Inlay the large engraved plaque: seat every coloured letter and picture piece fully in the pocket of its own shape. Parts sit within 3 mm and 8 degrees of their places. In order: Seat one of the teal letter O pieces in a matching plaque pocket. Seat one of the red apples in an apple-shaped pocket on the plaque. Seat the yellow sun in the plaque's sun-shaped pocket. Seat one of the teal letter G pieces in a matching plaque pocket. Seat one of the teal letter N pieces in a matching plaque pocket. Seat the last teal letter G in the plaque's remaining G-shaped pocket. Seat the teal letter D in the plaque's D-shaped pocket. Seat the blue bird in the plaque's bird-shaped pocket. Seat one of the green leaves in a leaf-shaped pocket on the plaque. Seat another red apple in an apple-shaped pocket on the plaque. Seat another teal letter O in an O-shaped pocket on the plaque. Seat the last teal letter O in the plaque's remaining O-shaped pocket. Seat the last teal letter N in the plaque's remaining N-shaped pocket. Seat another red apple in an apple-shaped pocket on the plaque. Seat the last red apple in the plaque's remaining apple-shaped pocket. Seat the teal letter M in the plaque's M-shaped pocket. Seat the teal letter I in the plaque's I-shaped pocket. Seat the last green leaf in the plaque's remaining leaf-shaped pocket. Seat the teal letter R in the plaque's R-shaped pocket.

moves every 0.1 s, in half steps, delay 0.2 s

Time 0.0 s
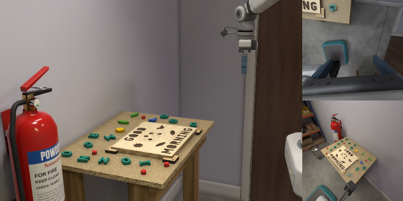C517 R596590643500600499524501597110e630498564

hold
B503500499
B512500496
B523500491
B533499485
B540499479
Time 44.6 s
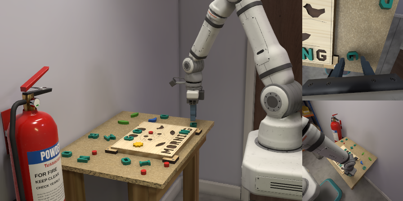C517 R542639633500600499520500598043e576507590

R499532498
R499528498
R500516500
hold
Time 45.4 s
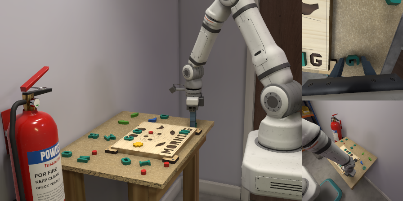C517 R542646633500600499520501598047e573510594

R502500499500500500460
hold
hold
R500498500
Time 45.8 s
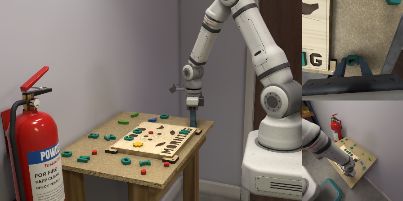C517 R542646633500600499520500598035e573510594

R500486500
R499470498500496500500
R495456489500478500500
R490450476500456500500
R486458462500438500500
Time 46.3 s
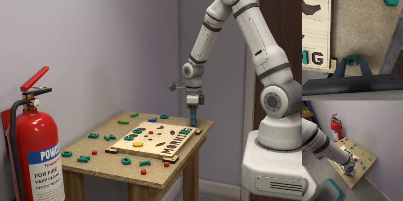C517 R542642633500600500518500598035e575507590

R484474459500428500500
R484488457498424501500
R484496457498424501500
R484500457500424500500
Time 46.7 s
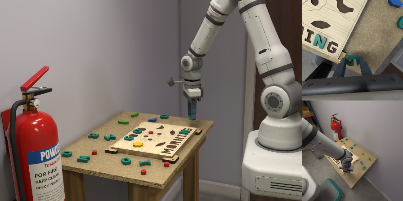C517 R539635627500600500479500598035e578504584

R484502457500424500500
R484506459500428500500
R485510461500434500500
R490518472500452500500
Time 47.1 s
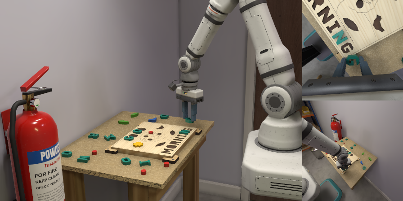C517 R536635617500600500427501568035e577503579

R495526483498472501500
R498520494498488501500
hold
R500500500
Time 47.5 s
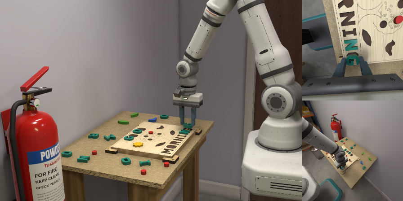C517 R534638612500600500410501544035e574504578

hold
hold
hold
R501498497
R501502497
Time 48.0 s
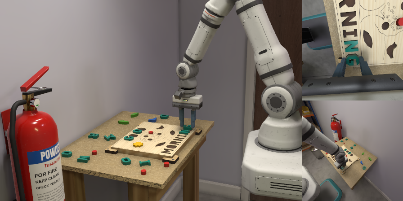C517 R534639612500600499409501542035e573504579

R499508498
R500512500
R500512500
R500500500
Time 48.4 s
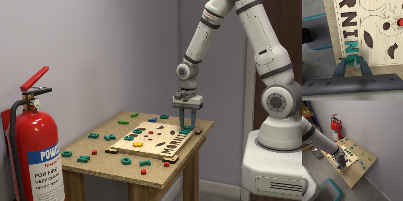C517 R534640611500600499410501543035e573504579

hold
hold
hold
hold
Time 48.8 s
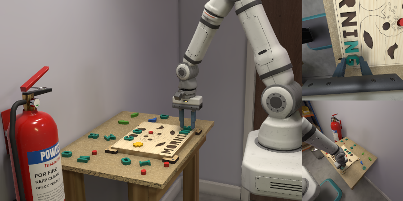C517 R534640611500600499409501542035e573504579

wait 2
R500500500500498500500
hold
R498500501
hold
R500502500
hold
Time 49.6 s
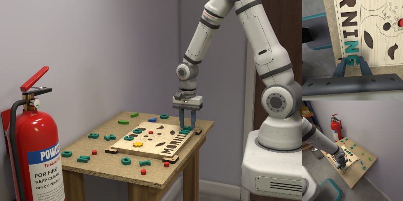C517 R534640611500600499409501542035e573504580

R500506500
R500506500
R500506500
hold
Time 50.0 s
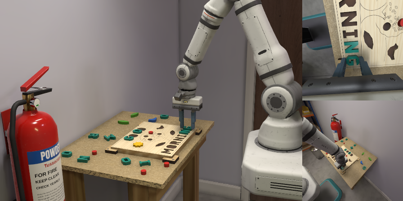C517 R534641611500600499409500542035e572505580

hold
R500500500
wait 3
R500500500500500500510
R500500500500500500506
hold
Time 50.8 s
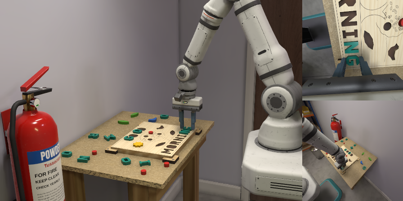C517 R533641611500600499409501542035e572505580

hold
R500496500
R501482502
R498468510
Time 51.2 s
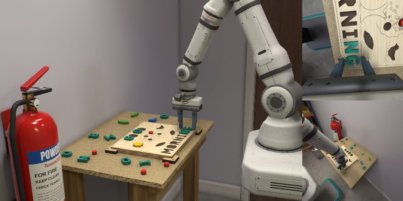C517 R533641611500600499409501542045e572505580

R484464539500498500500
R471470569
R463484592500498500500
R460494600500496500500
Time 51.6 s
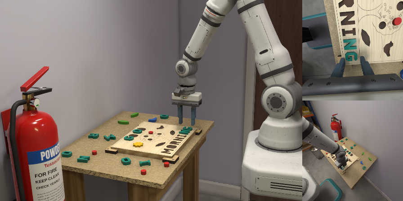C517 R532635616500600499409500541041e574504581

R459500603
R457502603502496499500
R457500603
R458500601501496502500
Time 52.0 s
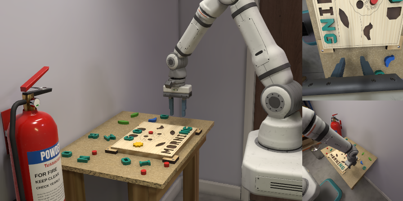C517 R523634637500600499408501539041e568511592

R461506597
R466514587500498500500
R476522560502498499500
R486524532
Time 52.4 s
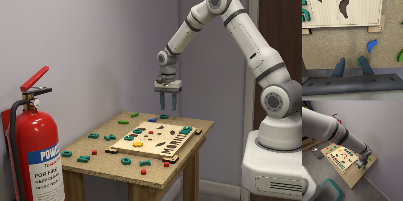C517 R516634655500600498407501537041e563518601

R494514511
hold
R500500500
hold
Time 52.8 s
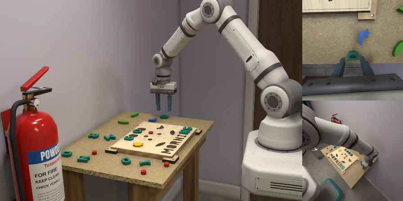C517 R512638664501600499407501536041e560525607

R502504499500500500506
R501514497
R501528497
R499534498
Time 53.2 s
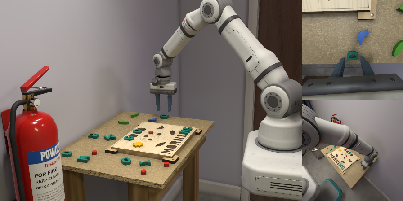C517 R512639664500600499407501536047e559525608

R500532500
R500518500
hold
hold
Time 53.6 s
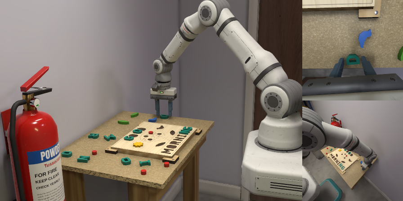C517 R512646664500600499407501536047e558528609

R500500500500500500460
R500500500500500500460
R500500500500500500460
R500498500500500500460
R500498500500500500464
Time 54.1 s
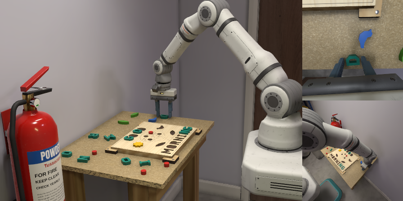C517 R512646664500600499407501536037e558528609

hold
hold
R502488499
R499470498500502500500
R495456489500520500500
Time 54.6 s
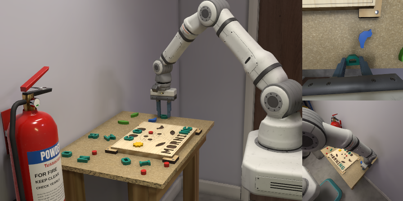C517 R512645664500600499407501536035e558528609

R488448477500546500500
R481456467500566500500
R479472461500576500500
R478490459500580500500
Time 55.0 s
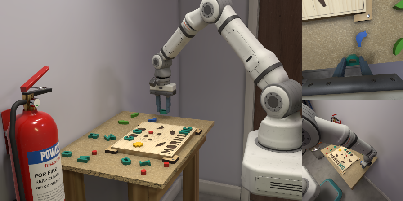C517 R511638661500600499413501550035e559524606

R478496459500582500500
R478500459500582500500
R478500459500582500500
R478500459498582501500
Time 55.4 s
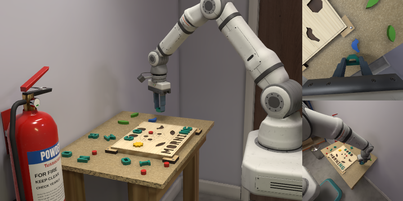C517 R506634652500600500460501592035e558520599

R478498459498580501500
R478500459500580500500
R478500459500582500500
R478500459500582500500
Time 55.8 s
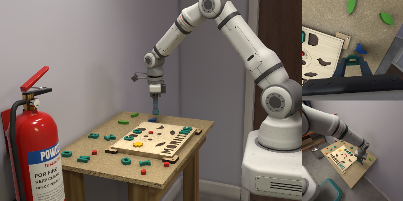C517 R502634645500600499510501600035e557520596

R479498461500582500500
R478500459500582500500
R478500459498582501500
R478500459498580501500
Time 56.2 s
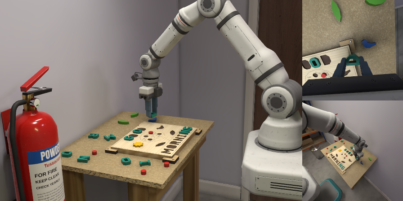C517 R498634637500600499563500578035e555519592

R478498459500580500500
R478500459500582500500
R478500459500582500500
R479504461500580500500
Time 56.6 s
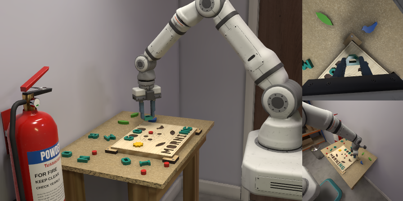C517 R492634627500600499597500524035e552518587

R479508461500576500500
R485518470500560500500
R490526482500536500500
R497522493498518501500
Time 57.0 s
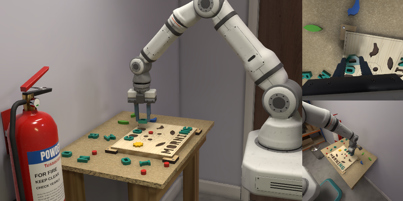C517 R488635619500600499595500469035e549519584

R499512498
hold
hold
R500498500502500499500
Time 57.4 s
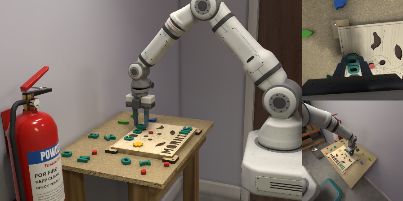C517 R487639618500600499590499457035e548520584

R500500500
R502502499
R500506500
R500510500
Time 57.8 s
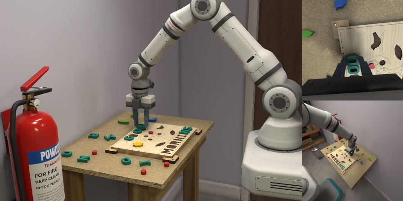C517 R487639618500600499590499457035e548520584

R500512500
R502512499
R500508500
hold
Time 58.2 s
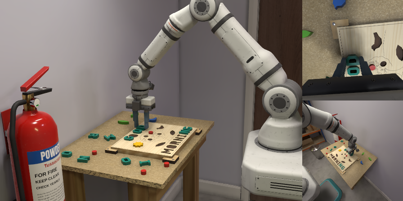C517 R487641618500600499590499457035e547521585

hold
R500500500500500500510
R500500500500500500506
hold
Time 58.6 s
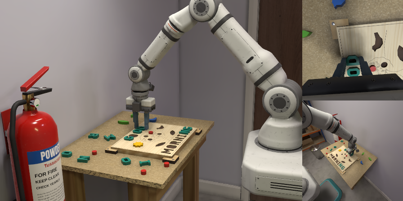C517 R487642618500600499590500457035e546521585

hold
R502494499
R501478502
R505464515500496500500
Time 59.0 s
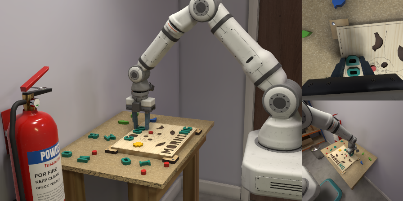C517 R487642618500600499590499457041e546521585

R514460548500484500500
R529468581500474500500
R534482603500468500500
R536496609500466500500
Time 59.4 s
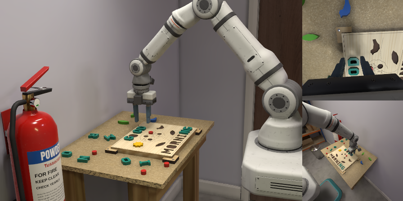C517 R490635627500600499594500467041e551519588

R535506607500466500500
R530512596500470500500
R521520565500478500500
R511524535502488499500
